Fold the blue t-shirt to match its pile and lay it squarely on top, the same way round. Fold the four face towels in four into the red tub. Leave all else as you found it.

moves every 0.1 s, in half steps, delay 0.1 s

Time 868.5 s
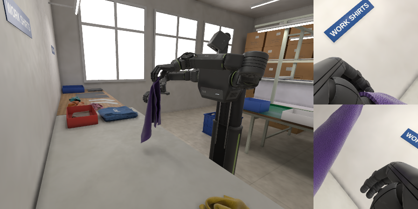C513 R491560508466580450456439434033t513517605i518562606m503562605r489562602l476564592e525519617 L498515451451587490585550517000t514465603i517453605m503452604r490457602l477455592e599493411

R542530540482514499500
R536526526476518488500
R532522519473522479500e507510507
R531520516470524477500
R530518515468524475500
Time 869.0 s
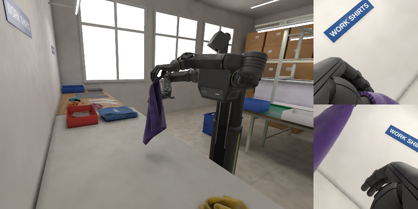C513 R498565514465573442443434451040t512513605i518566606m503565605r489566602l476568592e530522622 L498515451451587490585550517000t514465603i517453605m503452604r490457602l477455592e598493411

R529520514468524475500 L503498500
R527520512470524474500
R527520509470524474500
R527518507470524474500
R527516504470524477500
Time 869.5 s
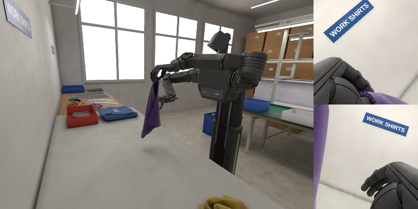C513 R503569516467566432425438477040t512513605i518566606m503565605r489566602l476568592e530526621 L498515451451587490585550517000t514465603i517453605m503452604r490457602l477455592e598493411

R528516502470524477500
R527516501471524475500
R528516497470526474500
R528514494470526474500
R529514489470524474500
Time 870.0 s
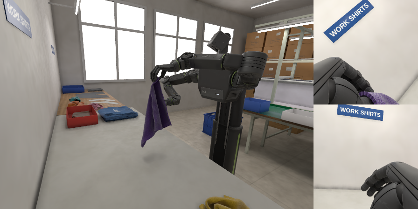C513 R508572516465556425413450503040t512513605i518566606m503565605r489566602l476568592e527533616 L498515451451587490585550517000t514465603i517453605m503452604r490457602l477455592e598493411

R528512485470524477500e498558470
R529510481470524477500e515576473
R531510477468524475500e543602481
R532510472470524474500e569622483
R531508474471524475500e586626483
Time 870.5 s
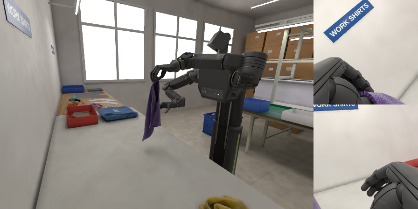C513 R514574511461545420408472529040t512513605i518566606m503565605r489566602l476568592e532550611 L498515451451587490585550517000t514465603i517453605m503452604r490457602l477455592e598493411

R521506484480518483500e572592486
hold
hold
hold
hold
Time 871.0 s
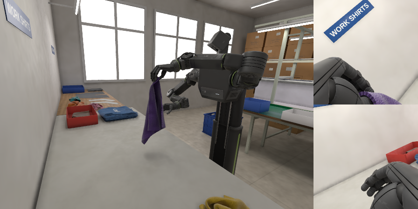C513 R516575510458542419409479536040t512513605i518566606m503565605r489566602l476568592e541561609 L498515451451587490585550517000t514465603i517453605m503452604r490457602l477455592e598493411

hold
hold
hold
R512500484489508492500e534544479
R522502471480516483500e571580460
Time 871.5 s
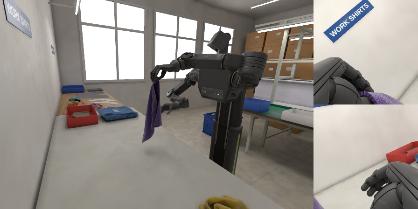C513 R516575509458541419409480537040t512513605i518566606m503565605r489566602l476568592e542562609 L498515451451587490585550517000t514465603i517453605m503452604r490457602l477455592e598493411

R532504458473522477500e605608437
R534502455473524477500e612602427
R526502467480518483500e585570440
hold
hold
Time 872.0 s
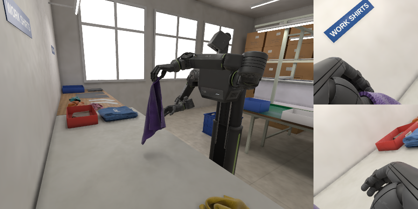C513 R521575502452535419414499550040t512513605i518566606m503565605r489566602l476568592e560580597 L498515450451587490585550517000t514465603i517453605m503452604r490457602l477455592e598493411

hold
hold
hold
hold
hold
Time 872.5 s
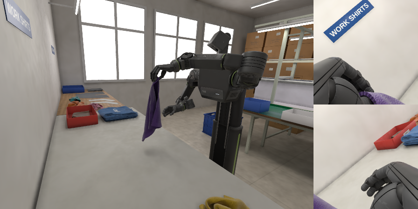C513 R521576502452534419414500551040t512513605i518566606m503565605r489566602l476568592e560580597 L498515451451587490585550517000t514465603i517453605m503452604r490457602l477455592e598493411

hold
hold
hold
hold
hold
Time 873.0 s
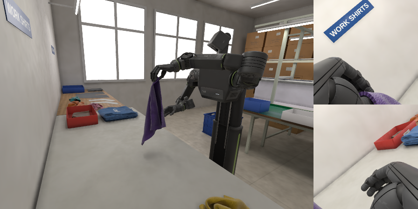C513 R521576502452534419414500551040t512513605i518566606m503565605r489566602l476568592e560580597 L498515451451587490585550517000t514465603i517453605m503452604r490457602l477455592e598493411

hold
hold
hold
hold
hold
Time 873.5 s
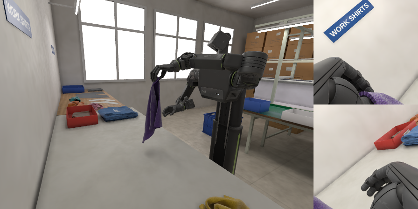C513 R521576502452534419414500551040t512513605i518566606m503565605r489566602l476568592e560580597 L498515451451587490585550517000t514465603i517453605m503452604r490457602l477455592e598493411

hold
hold
hold
hold
hold
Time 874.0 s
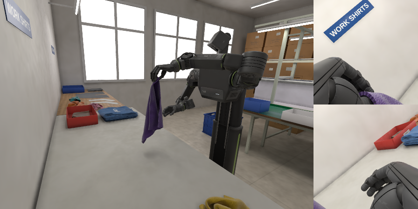C513 R521576502452534419414500551040t512513605i518566606m503565605r489566602l476568592e560580597 L498515451451587490585550517000t514465603i517453605m503452604r490457602l477455592e598493411

hold
hold
hold
hold
hold
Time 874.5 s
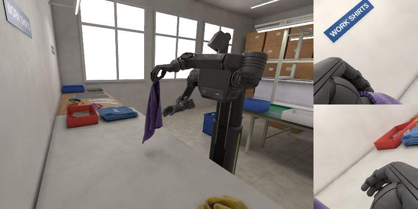C513 R521576502452534419414500551040t512513605i518566606m503565605r489566602l476568592e560580597 L498515451451587490585550517000t514465603i517453605m503452604r490457602l477455592e598493411

hold
hold
hold
hold
hold
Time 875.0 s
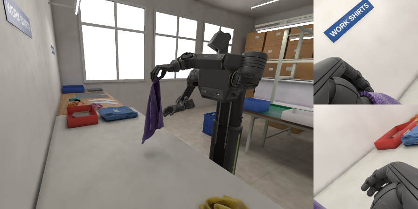C513 R521576502452534419414500551040t512513605i518566606m503565605r489566602l476568592e560580597 L498515451451587490585550517000t514465603i517453605m503452604r490457602l477455592e598493411

hold
hold
hold
hold
hold
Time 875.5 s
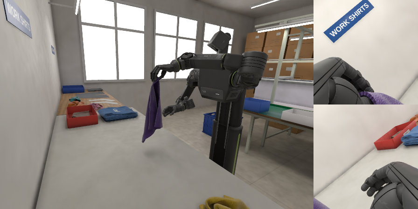C513 R521576502452534419414500551040t512513605i518566606m503565605r489566602l476568592e560580597 L498515451451587490585550517000t514465603i517453605m503452604r490457602l477455592e598493411

hold
hold
hold
hold
hold
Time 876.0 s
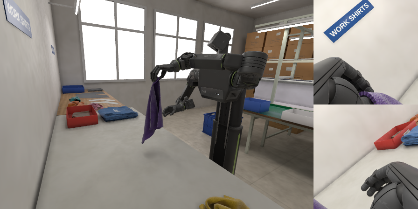C513 R521576502452534419414500551040t512513605i518566606m503565605r489566602l476568592e560580597 L498515451451587490585550517000t514465603i517453605m503452604r490457602l477455592e598493411

hold
hold
hold
hold
hold
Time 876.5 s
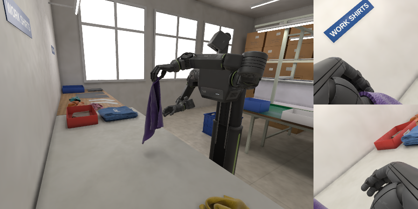C513 R521576502452534419414500551040t512513605i518566606m503565605r489566602l476568592e560580597 L498515451451587490585550517000t514465603i517453605m503452604r490457602l477455592e598493411

hold
hold
hold
hold
hold
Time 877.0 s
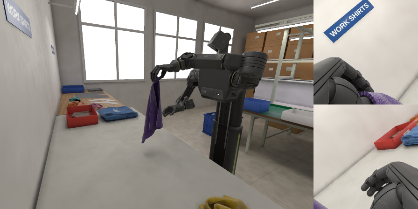C513 R521576502452534419414500551040t512513605i518566606m503565605r489566602l476568592e560580597 L498515451451587490585550517000t514465603i517453605m503452604r490457602l477455592e598493411

hold
hold
hold
hold
hold
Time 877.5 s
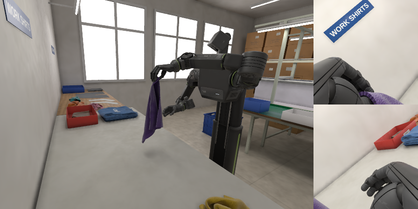C513 R521576502452534419414500551040t512513605i518566606m503565605r489566602l476568592e560580597 L498515451451587490585550517000t514465603i517453605m503452604r490457602l477455592e598493411

hold
hold
hold
hold
hold
